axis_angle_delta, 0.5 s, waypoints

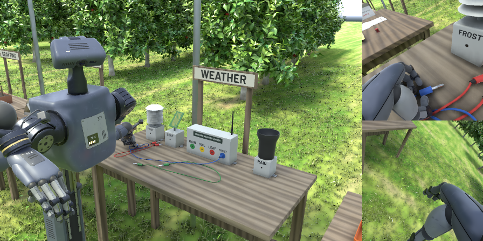R 375 -436 399, 0 0 -100, 100 0 0, 96, tips 15 -12 123, 21 106 124, 4 106 125, -13 107 122, -28 104 102. L -189 667 6, 21 35 -91, 86 -52 0, 13, tips 17 -27 106, 17 -67 108, 6 -43 74, -10 -40 66, -22 -39 59. Base. Camera 914 -845 807, -43 84 -32, 89 46 0

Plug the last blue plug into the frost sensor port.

right position: 0.0 0.0 0.0; thumb: 0.0 0.0 0.0
left position: 0.0 0.0 -1.1; rotation: -0.09 -0.05 -0.99 0.1; gripper: 1.3; thumb: 0.0 0.0 0.0; index: 0.0 0.0 0.0; middle: 0.0 0.0 0.0; ring: 0.0 0.1 0.0; little: 0.0 0.0 0.0
base: 0.0 0.0 0.0
